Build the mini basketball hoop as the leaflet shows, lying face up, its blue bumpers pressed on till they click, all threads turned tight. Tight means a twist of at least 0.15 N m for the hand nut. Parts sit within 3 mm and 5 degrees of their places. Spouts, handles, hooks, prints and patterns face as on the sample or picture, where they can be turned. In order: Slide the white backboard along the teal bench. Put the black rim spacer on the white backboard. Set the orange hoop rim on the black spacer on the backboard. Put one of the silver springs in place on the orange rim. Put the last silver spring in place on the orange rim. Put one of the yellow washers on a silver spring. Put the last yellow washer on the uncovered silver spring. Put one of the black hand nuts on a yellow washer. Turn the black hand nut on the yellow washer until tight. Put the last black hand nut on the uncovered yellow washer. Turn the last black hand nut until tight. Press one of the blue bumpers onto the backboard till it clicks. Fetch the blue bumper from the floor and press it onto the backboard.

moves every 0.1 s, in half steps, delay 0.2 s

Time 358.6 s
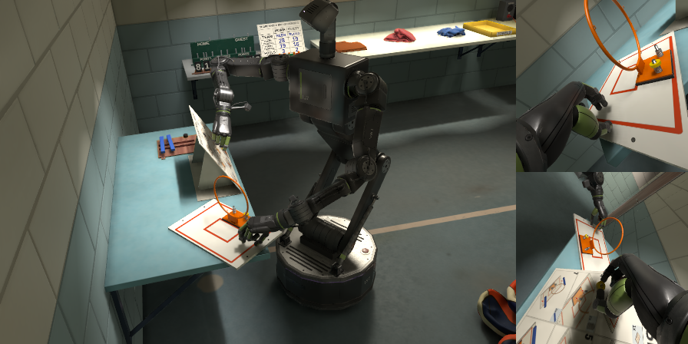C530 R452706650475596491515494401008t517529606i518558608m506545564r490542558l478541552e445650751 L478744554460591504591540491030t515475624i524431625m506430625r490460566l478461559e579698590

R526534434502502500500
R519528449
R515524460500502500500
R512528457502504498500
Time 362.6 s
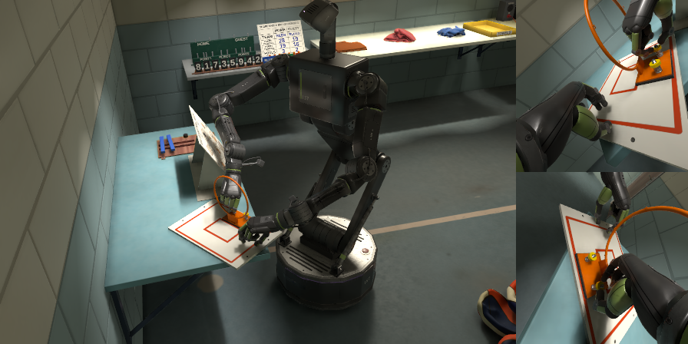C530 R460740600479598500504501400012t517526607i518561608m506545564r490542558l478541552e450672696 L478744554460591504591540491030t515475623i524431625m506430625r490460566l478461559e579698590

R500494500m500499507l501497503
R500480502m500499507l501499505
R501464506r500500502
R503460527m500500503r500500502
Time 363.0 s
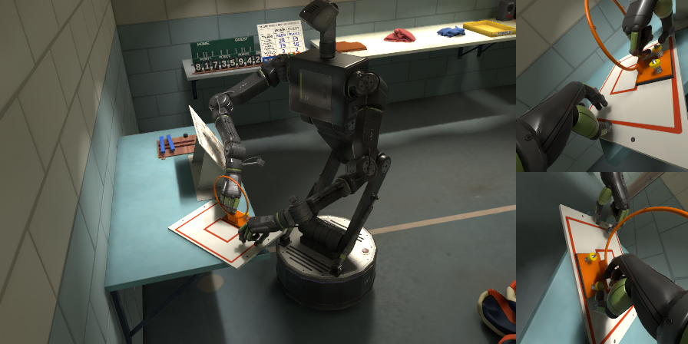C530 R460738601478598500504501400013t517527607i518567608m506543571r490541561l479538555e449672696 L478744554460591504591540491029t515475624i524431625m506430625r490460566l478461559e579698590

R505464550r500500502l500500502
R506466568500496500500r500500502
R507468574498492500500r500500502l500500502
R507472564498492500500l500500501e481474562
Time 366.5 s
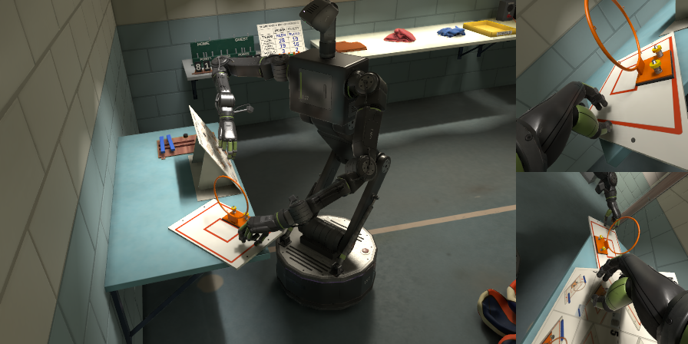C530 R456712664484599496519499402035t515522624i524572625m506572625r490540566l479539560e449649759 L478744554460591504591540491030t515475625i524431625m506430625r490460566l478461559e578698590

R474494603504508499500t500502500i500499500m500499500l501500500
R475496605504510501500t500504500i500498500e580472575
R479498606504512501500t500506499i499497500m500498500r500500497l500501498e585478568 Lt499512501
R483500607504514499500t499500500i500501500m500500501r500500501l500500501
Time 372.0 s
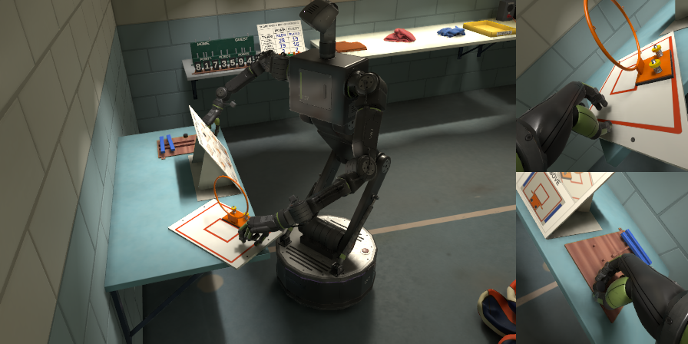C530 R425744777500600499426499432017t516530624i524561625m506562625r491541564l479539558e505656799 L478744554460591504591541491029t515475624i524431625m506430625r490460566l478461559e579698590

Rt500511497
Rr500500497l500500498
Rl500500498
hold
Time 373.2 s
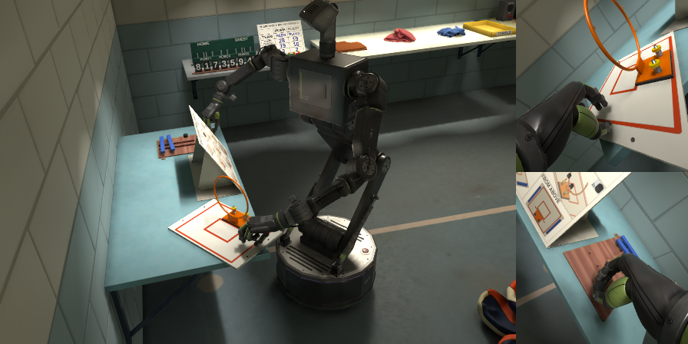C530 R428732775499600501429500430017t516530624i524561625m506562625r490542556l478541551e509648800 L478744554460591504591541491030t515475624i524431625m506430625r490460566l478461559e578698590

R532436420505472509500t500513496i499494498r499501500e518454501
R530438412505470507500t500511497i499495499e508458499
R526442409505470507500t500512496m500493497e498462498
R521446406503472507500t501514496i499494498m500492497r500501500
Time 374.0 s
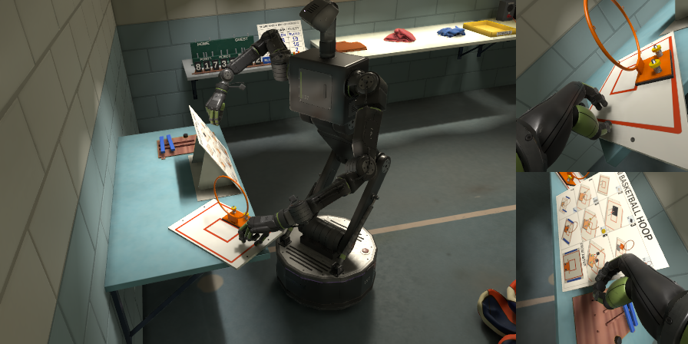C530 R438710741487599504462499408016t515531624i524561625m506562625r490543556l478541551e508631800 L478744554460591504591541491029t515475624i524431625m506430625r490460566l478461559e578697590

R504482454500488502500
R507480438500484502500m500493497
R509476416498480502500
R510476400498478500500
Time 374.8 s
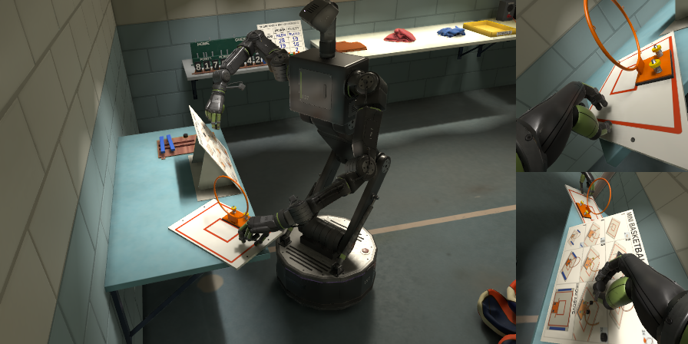C530 R441701708485599498489496401017t515530624i524561625m506562625r490543556l478541551e486631793 L478744554460591504591541491030t515475624i524431625m506430625r490460566l478461559e578697590

R519496394494486499500
R523500392496488497500
R527506393496490497500 Lt501512502
R529510395496494497500
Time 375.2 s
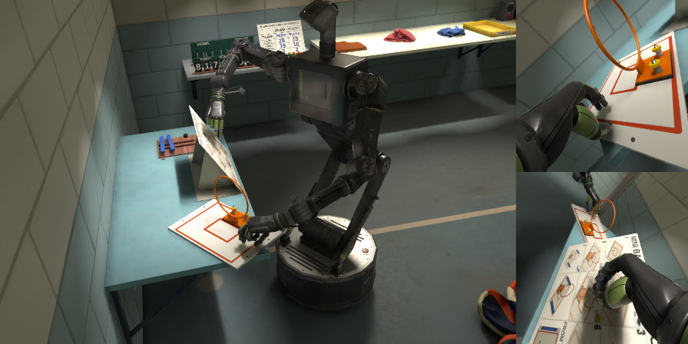C530 R445701685487599493501493400017t515530624i524561625m506562625r490543556l478541551e468639783 L478744554460591504591540491030t515475624i524431625m506430625r490460566l478461559e579698590

R532512398496498497500t500512497 Lt501511502
R534516398497502495500t500511497
R538518401499506496500t500512496i499495498m500493497e442540402
R540522401501508496500t500511497
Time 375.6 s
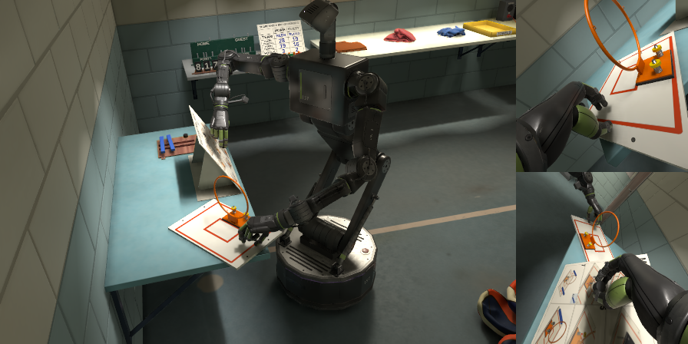C530 R452704663489599491503491400017t515530624i524561625m506562625r490543556l478541551e453648766 L478744554460591504591540491029t515475624i524431625m506430625r490460566l478461559e579698590

R540524401501510496500t501513496i499494498m500492497
R542528402501512496500t501515496
R542528404501514496500t501516495i499493498m500491496 Lt500512501
R539532405503516494500
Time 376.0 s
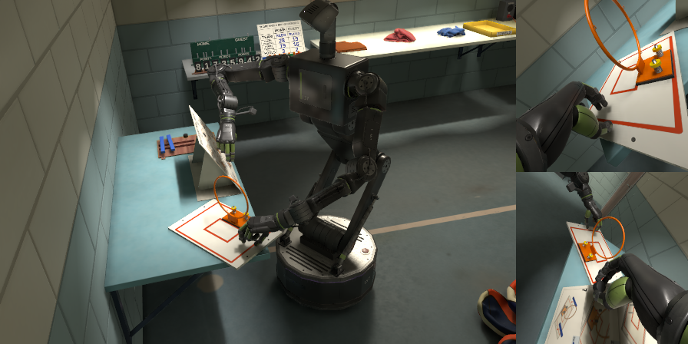C530 R460709641492599492495492400016t515530624i524561625m506562625r490543556l478541551e444658742 L478744554460591504591540491029t516475624i524431625m506430625r490460566l478461559e579698590

R537534405503518494500e501540382
R535536405505520495500
R531538404505522495500 Lt499512501
R527540403505522495500
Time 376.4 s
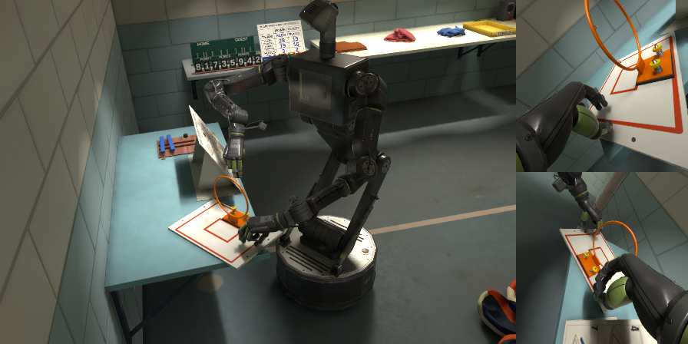C530 R467716623495600495483494402016t515531624i524561625m506562625r490543556l478541551e443666723 L478744554460592504591540491030t516475624i524431625m506430625r490460566l478461559e579698590

R523538403505520495500
R513530403505514497500
R504522407502508500500
R497524435
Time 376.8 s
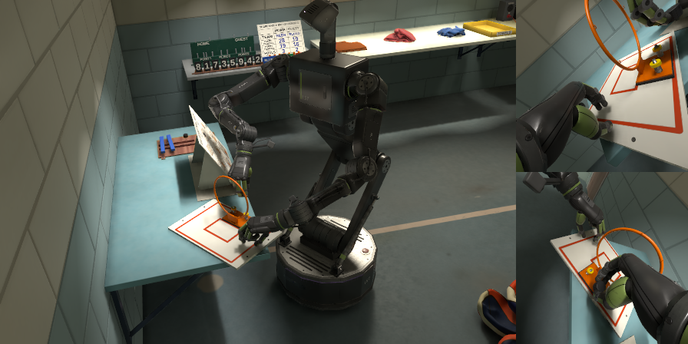C530 R473725600500600501467501405016t515531624i524561625m506562625r490543556l478541551e451674694 L478744554460591504591540491029t516475624i524431625m506430625r490460566l478461559e579698590

R496530467 Lt498512502
R495522491e507506493
R498508500498500500500t501513497i499495499m499492497e500498498
Rt501510497i499496499m499493497
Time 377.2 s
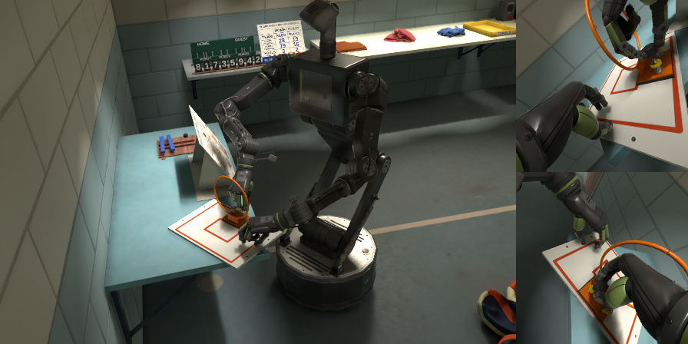C530 R473731590499600501466501406016t515531624i524561625m506562625r490543556l478541551e456676686 L478744554460591504591541491029t516475624i524431625m506430625r490460566l478461559e579698590

Lt498512501
R500498500
hold
Lt497513501
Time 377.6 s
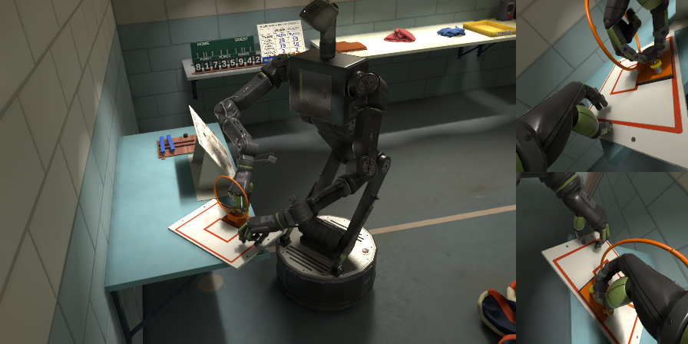C530 R473731590500600501466500406017t515530624i524561625m506562625r490543556l478541551e456676686 L478744554460591504591540491029t516475624i524431625m506430625r490460566l478461559e579698590

R500498502
hold
R500498502
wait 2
R502504500
R502512500
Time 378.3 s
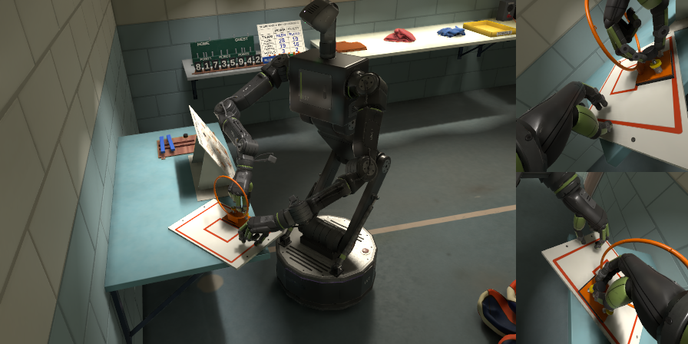C530 R473731590500600501466500406017t515530624i524561625m506562625r490543556l478541551e456676686 L478744554460591504591540491029t515475624i524431625m506430625r490460566l478461559e579698590

R504514501 Lt497513501
R502512502
R500506502
R500502502
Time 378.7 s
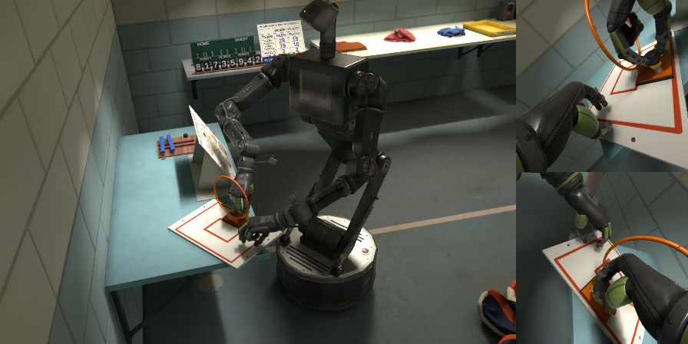C530 R473734590500600501466500406016t516530624i524561625m505562625r490543556l478541551e457677686 L478744554460591504591540491029t515475624i524431625m506430625r490460566l478461559e579698590

Rt499512497i499496499
hold
R500502502500506500500t499514496i499495498m500492497
R500502500500542500500t500516496i499494498m500491497
R500502498500578500500
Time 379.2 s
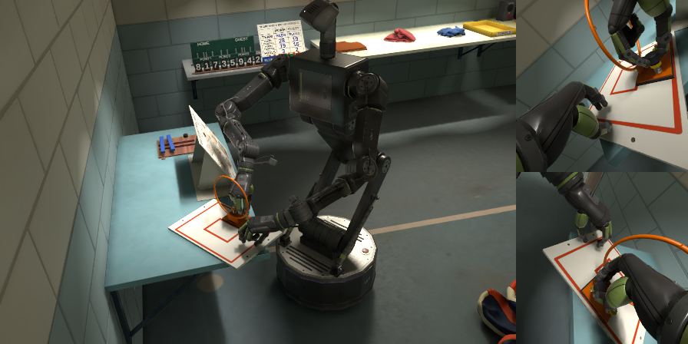C530 R473734590500600500464500407016t515531624i524560625m505562625r490543556l478541551e457678686 L478744554460591504591541491029t515475624i524431625m506430625r490460566l478461559e579698590

R498502498500596500500t500515495e552522446 Lt497514500
R498502498500602500500
R498502500500602500500
R500502502502602500500e568486425
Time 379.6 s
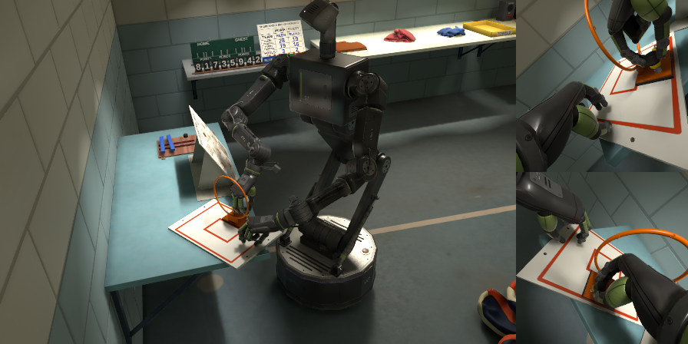C530 R473734590500600500415500447016t515530624i523560624m505562625r490543556l478541551e467682676 L478744554460591504591541491029t514475623i524431625m506430625r490460566l478461559e578698590

R500502502502602500500e562452415 Lt498513502
R500502502502594500500e563442422 Lt499513502
R499496504500560500500
R500492502500524500500 Lt499513502
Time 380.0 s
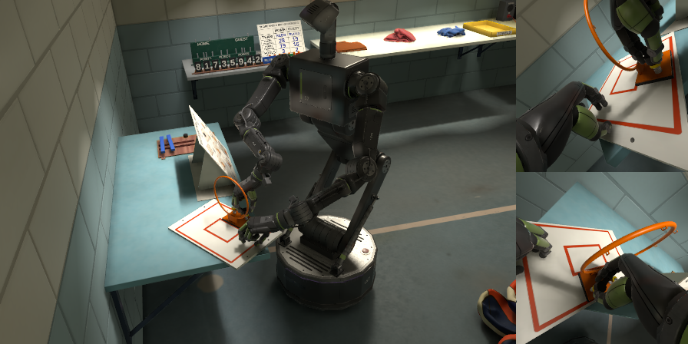C530 R473734590500600500401500516015t515530624i524560625m505562625r490543556l478541551e481675660 L478744554460591504591541491030t514475623i524431625m506430625r490460566l478461559e579698590

Rt500513496i499496499m500492497
R500494502t500512497i499497499m501493497
Rt500513497i499496499m500492497
Rt501515495i499495498 Lt498512502
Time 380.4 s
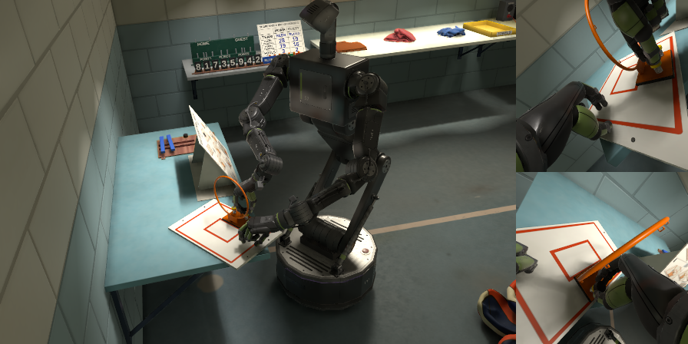C530 R473734590500600501404500527016t515530624i523560625m506562625r490543556l478541551e483674658 L478744554460591504591541491030t515475624i524431625m506430625r490460566l478461559e579698590

R500494502498500502500t501512497i499496499m500493498e494492499
R501496504489504502500t500504499i500499500m500498499e482494509
R503498507481500503500t500498500i500501500m500501500
R503500507485462503500t500496500i500503500m500503500
R503502507497420508500t500495500i500504500m500504500e427500554 Lt498513501
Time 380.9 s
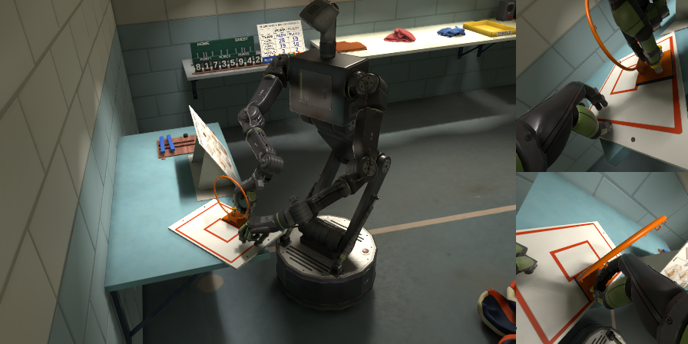C530 R473734590499600495404500528018t515530624i524561625m506563626r490543556l478541551e479674660 L478744554460591504591541491029t515475624i524431625m506430625r490460566l478461559e579698590

R501502506502398511500
R501502504503394509500t500498500e422474563
R500500502503394509500i500502500m500502500r500498502l500499502
R498498502503396509500i500502500r500498503l500499504 Lt499513501
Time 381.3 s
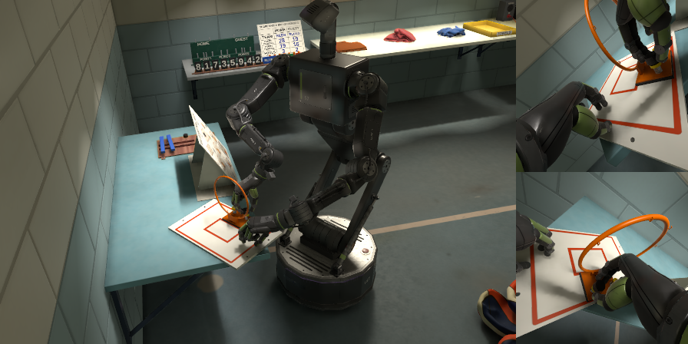C530 R473734591497600491405495470026t515525624i524565625m506567626r490543556l478541551e463672673 L478744554460591504591541491029t515475624i524431625m506430625r490460566l478461559e579698590

R500498502503396509500r500498503e448460554
R500498500501400508500t500505500i500495500m500495500r500499508l501498507 Lt499513501
R498496500499434504500i500495500
R498498500500478500500t500505500i500495500m500494500
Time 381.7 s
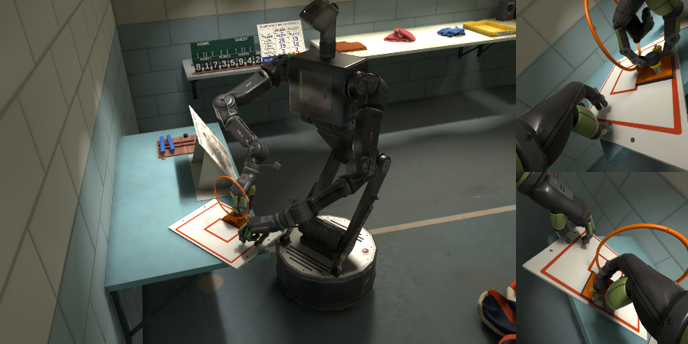C530 R473734591497600491454491412028t515525624i524567625m506568626r490541559l478540554e452664684 L478744554460591504591540491029t515475624i524431625m506430625r490460566l478461559e579698590

R500500500499538496500t500504500i500500499m500499499r500500502e513518486
R502500500497586491500t500504500 Lt500513501
R500498500498606489500t500499500i499498499m500498499e547544452
R500498500498612489500t501505498i499493499m500494498r500500499l500501499
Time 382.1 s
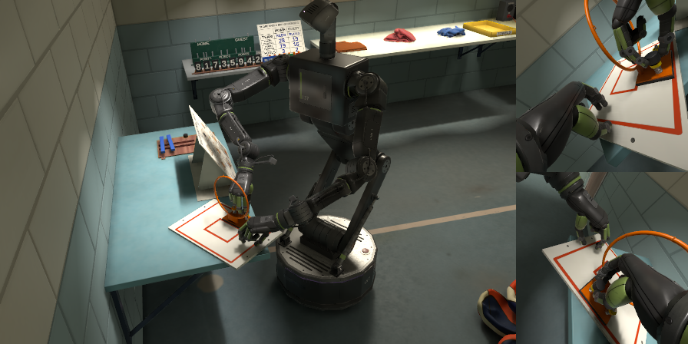C530 R473734591498600491453491412019t515530624i524565625m506565626r490540566l479539559e454667682 L478744554460591504591541491030t515475624i524431625m506430625r490460566l478461559e579698590

R502498498497614491500t502512496i498490498m500491497r500500497l501501498e571532431 Lt500513502
R502500500497612491500t502517495i499491498m500492497l501501497
R500498498498612489500r500500497
R498498498500604490500t502512496i499494498m500495498e589506433
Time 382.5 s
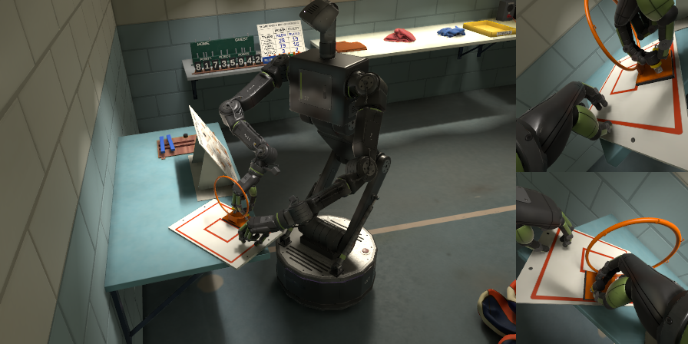C530 R473734591498600490404496474016t514531624i524562625m506561624r490540564l479539558e468674669 L478744554460591504591541491030t515475624i524431625m506430625r490460566l478461559e579698590

R500498500501570494500t501504499i499499500m500498500r500500501l500500501
R500498500500526498500t501499500i500502500m500501500e522490480
R500498502499466504500t501497500i500504500m500504500
R501498504501416508500t501496500i500505500m500504500e428490548
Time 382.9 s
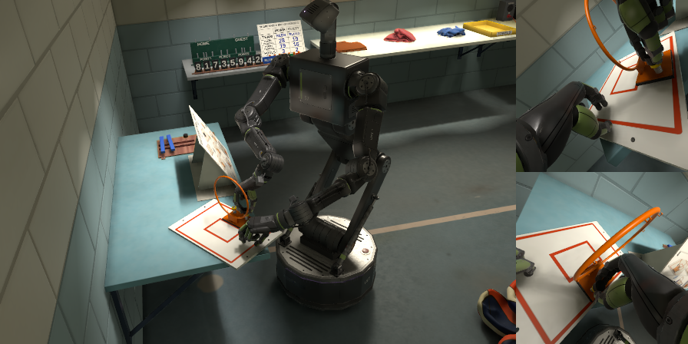C530 R473734591498600491406501534017t513530624i524562625m506562625r490540563l479540557e480674660 L478744554460591504591541491029t515475624i524431625m506430625r490460566l478461559e579698590

R501498504502394511500
R499500504503390509500i500503500m500502500l500500501
R500500502503390509500t501499500m500502500r500500501e425470566
R500498502502390511500i500501500m500502500r500500502l500500501
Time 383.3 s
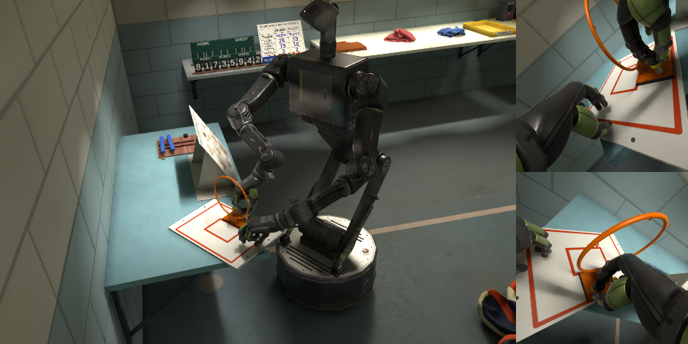C530 R473734591497600491401496484025t514526624i524567625m506566625r490540564l479540558e468672668 L478744554460591504591541491030t515475624i524431625m506430625r490460566l478461559e579698590

R500498500502390511500l500500501e443456559
R498498500501398508500t500504500i500496500m500496500 Lt499513501
R496496499499432504500
R498496500500478500500i500495500
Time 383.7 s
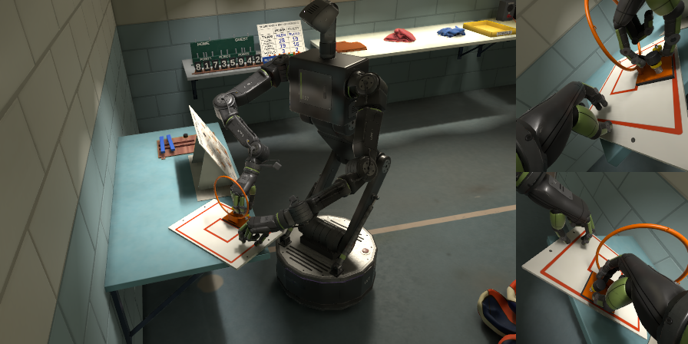C530 R473734591497600491445491417027t515526624i524568625m506568625r490540565l478540559e454665681 L478744554460591504591541491030t515475624i524431625m506430625r490460566l478461559e579698590

R500498498499538496500t500503500i499500500m500501500e512516488 Lt499512501
R502498498497584491500t500503500i500501500m500501500
R502498500498606489500t500503500e548544450
R500498500498612489500t501502500i500497500m500499500
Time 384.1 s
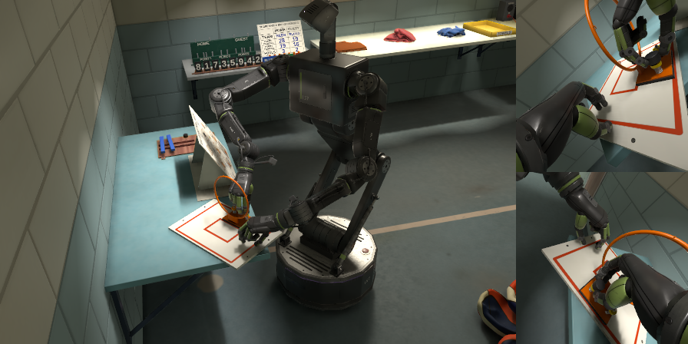C530 R473734591497600491461491408020t515530624i524565626m506565625r490540566l478540559e452663684 L478744554460591504591540491030t515476624i524431625m506430625r490460566l478461559e579698590

R500498498497612491500t501507498i499494499m500495499r500500498l501500499e571534431
R502498498497612491500t502514495i499491497m500493497r500500497l501500497
R498498498497614491500t502516494m500493497e588520430
R496498497499606492500t502511497i499495499m500496499l500500499
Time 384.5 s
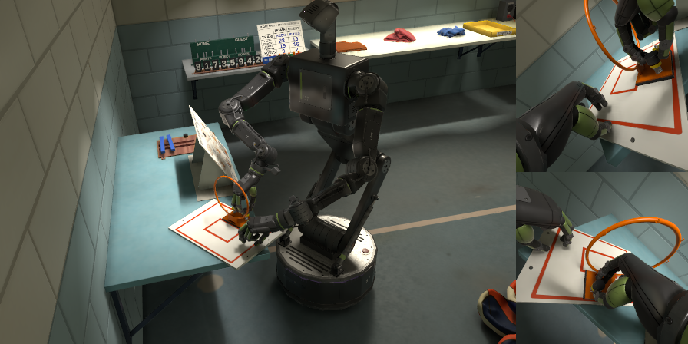C530 R473734591499600490407495464019t514531624i524564626m506564625r490540565l478540559e464671672 L478744554460591504591540491029t515475624i524431625m506430625r490460566l478461559e579698590

R498496500499570494500t501504499i499499500m500499500r500500501l500500501
R498496502500524498500t501499501i500503501m500502501r500500502l500500502
R499498504501464504500t501496500i500504500m500504500 Lt500513502
R499498504501416508500t501496500i500505500m500505500e428492548
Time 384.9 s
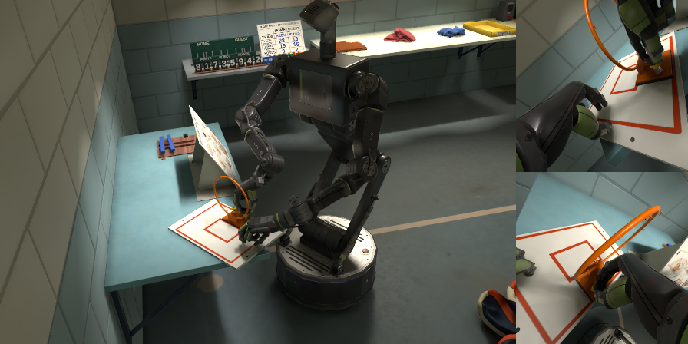C530 R473734591498600491406502534017t513531624i524563625m506563625r490540563l479540557e480674660 L478744554460591504591541491029t515475624i524431625m506430625r490460566l478461559e579698590

R501498506503394509500
R501498504502390511500t501498500m500501500e417472565
R500500502502390511500t501498500
R500500502503390509500m500500501r500500501l500500501
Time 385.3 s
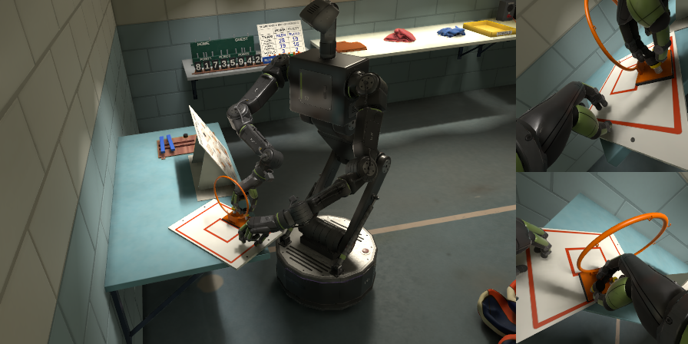C530 R473734591498600491403495474026t514527624i524568625m506568625r490540565l479540558e464671672 L478744554460591504591541491029t515475624i524431625m506430625r490460566l478461559e579698590

R500498500503390509500e445460557 Lt500513501
R498498500501396508500t501504500i500496500m500496500r500500501
R498496500499432506500m500495500
R498496500500478500500i500495500m500495500
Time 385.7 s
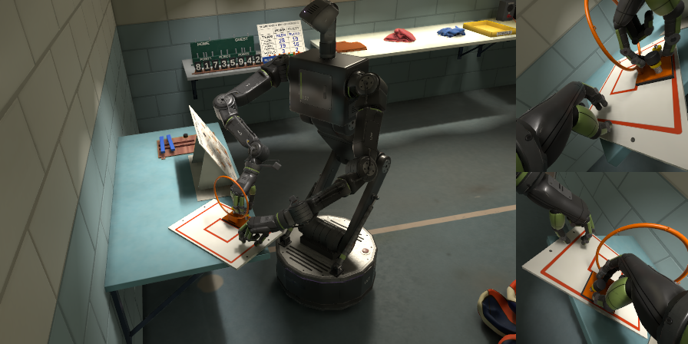C530 R473734591497600491445491417028t515526624i524569625m506568625r490540565l478540559e454666681 L478744554460591504591541491029t515475624i524431625m506430625r490460566l478461559e579698590

R500498498499536494500t500503500i500495500m500500499e510514490
R500500500497584491500t500503501i499500500m500501500
R502500500497608491500t500501500i500499500m500498500e548544450
R502498500498614489500t501507498i499496499m500494499r500500498l501500499
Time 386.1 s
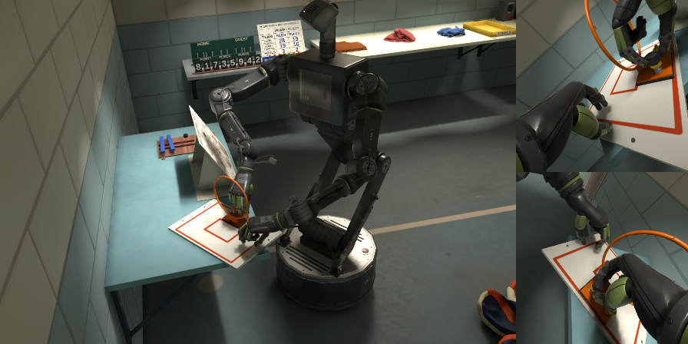C530 R472734591498600491462491408020t515529624i524564626m506564626r490540566l478540559e452663684 L478744554460591504591540491030t515476624i524431625m506430625r490460566l478461559e579698590

R502498500498612489500t502513496i499491498m500491497r500500497l501500497e571534433
R502498500497612491500t502516494i499492497m499491496
R500498498499612492500t502516495i499491497m499490496r500500497
R498498498499606492500t502512497i499494499m500493498l500500499e587506434
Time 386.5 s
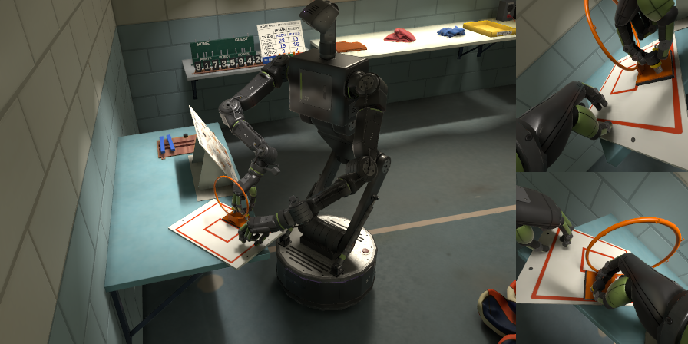C530 R473734591499600490404496474017t515531624i524563625m506563625r490540564l479540558e468673669 L478744554460591504591540491030t515475624i524431625m506430625r490460566l478461559e579698590

R498496500499570494500t501504499i499499500m501498500r500500501l500500501
R498496500498530498500t501499500i500502500m501502500
R498498500t501497500i500504500m500504500
R498498502500502500500t501496500i500505500m500505500 Lt499512502
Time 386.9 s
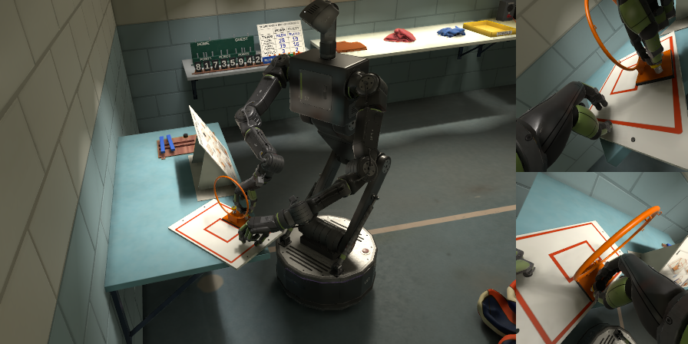C530 R473734591498600491406501535017t514530624i524562625m507563625r490540563l479540557e480674660 L478744554460591504591541491029t515475624i524431625m506430625r490460566l478461559e579698590

hold
hold
R502498500499462504500i500502500m500501500r500500501l500500501
R504500503501424506500i500501500r500500502
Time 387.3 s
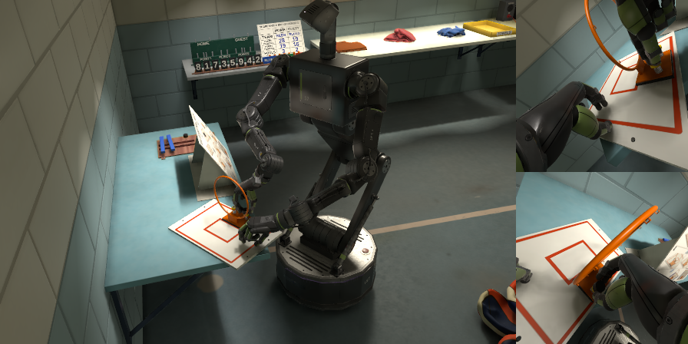C530 R473734591498600491407501537026t515526624i524567625m507568625r490540564l479540558e481674659 L478744554460591504591541491029t515475624i524431625m506430625r490460566l478461559e579698590

R501500506503410509500t500499500l500500501e427490554 Lt499513501
R499498504503408509500l500500501
R500498502503408509500 Lt499514501
R500500502501410506500e440476554
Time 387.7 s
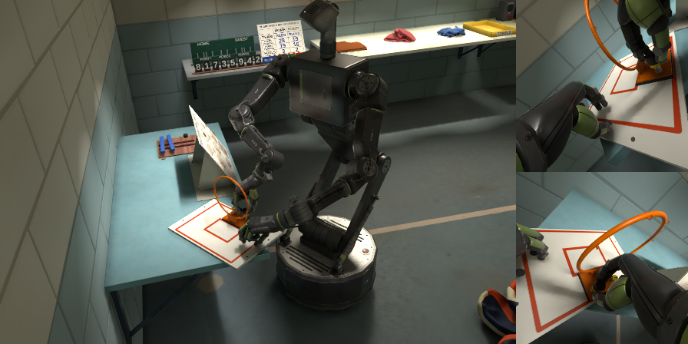C530 R473734591498600491400497493028t515526624i524569625m507568625r490540565l479540559e470674667 L478744554460591504591541491029t515474624i524431625m506430625r490460566l478461559e579698590

R500500502501410506500
R498498502503410509500e453468548
R498498500503408509500
R498498500501414506500t500504500i500495500m500495500e468458529
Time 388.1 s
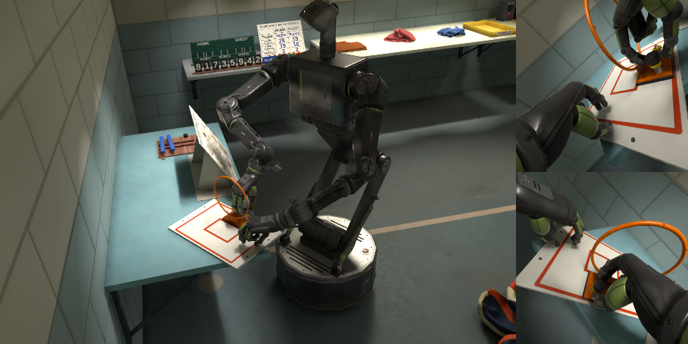C530 R473734591497600491433492426028t515525624i524569625m507568625r490540566l478540559e455667681 L478744554460591504591541491030t515475624i524431625m506430625r490460566l478461559e579698590

R498498500499444504500
R498496500498482500500i500495500m500495500
R500498500499538496500t500504500i500499500
R502500500499586492500m500500499e529542473
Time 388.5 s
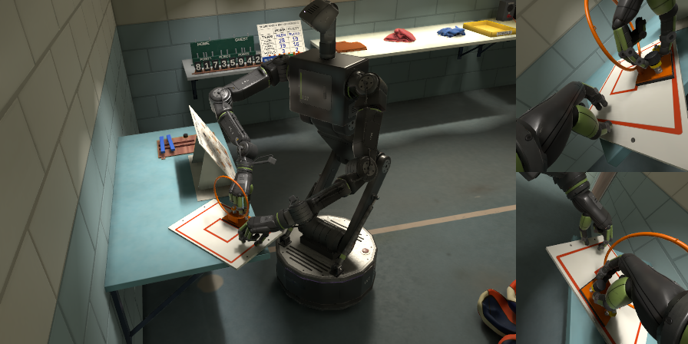C530 R473734591497600491479490403021t515529624i524565626m507564626r490540566l478540559e451661685 L478744554460591504591541491030t515475624i524431625m506430625r490460566l478461559e579698590

R502500500498608489500t501499500i500498499m500499499
R502498498496612489500t501504499i499495499m499494498e557540441
R502498500497612491500t502511497i499493498m499491497r500500497l501500498 Lt499512501
R502498500499614492500t502516495i498491498m499491497e577528430
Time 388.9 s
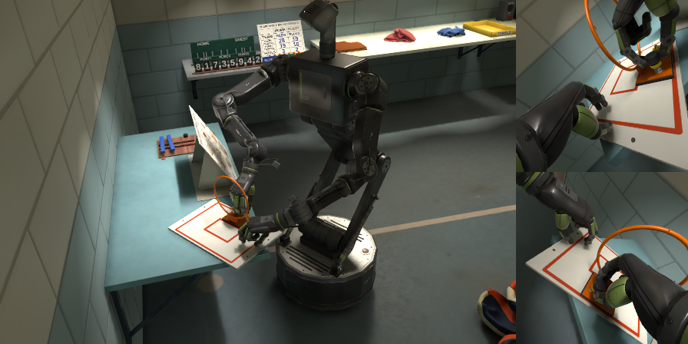C530 R473734591498600491434492425020t514530624i524564625m507565625r490540566l478540559e456668680 L478744554460591504591540491030t515475624i524431625m506430625r490460566l478461559e579698590

R500498500498614489500t502516495r500500497l501500497
R498498498497606491500t501512496i499494498m500494498
R500498500499570494500t501504499i500499499m500498499r500500501l500500501
R500498502500526498500t501499500i501502500m500502500
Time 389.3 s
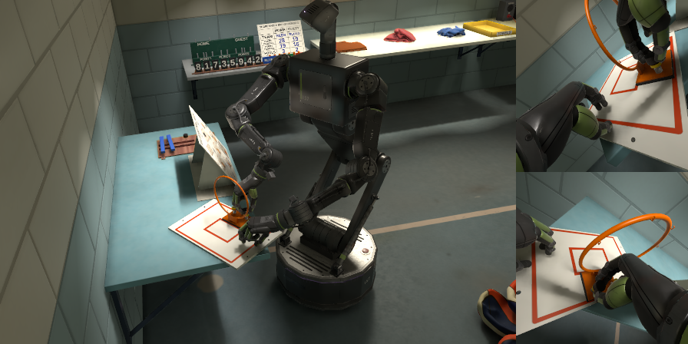C530 R473734591498600490400499507016t515531624i523562625m506562625r490540563l479540557e475675663 L478744554460591504591541491029t515475624i524431625m506430625r490460566l478461559e579698590

R502498502501466504500t501497500i500504500m500504500e473492517
R501498504501418508500t500496500i500505500m500504500
R501498506503394509500t500497500
R499498504502390511500m500503500e419474565
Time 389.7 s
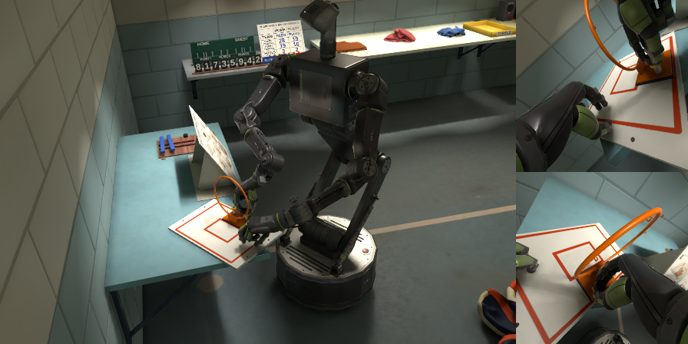C530 R473734591498600491400498508021t515528624i524564625m506565625r490540564l479540558e472674666 L478744554460591504591541491029t515475624i524431625m506430625r490460566l478461559e579698590

R500498502502390511500r500500501l500500501
R500498502503390509500t500499500i500501500r500500502e436462562
R498498500503390509500
R498498500501398508500t500504500i500496500m501496500l500499501e461452538
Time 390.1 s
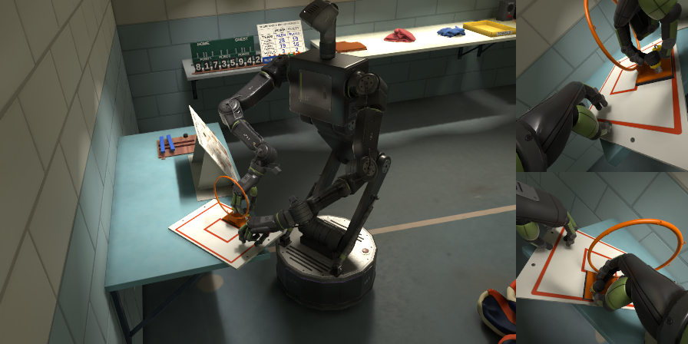C530 R473734591497600491427492433027t515526624i524568625m506568625r490540564l479540558e456668680 L478744554460591504591541491029t515475624i524431625m506430625r490460566l478461559e579698590

R498498500499434506500i500496500 Lt500512502
R498496500500478502500m500496500
R500498498499536496500t500503500i500496500m500501500
R500498498497584491500t500503500i500501500m500501500e529544475
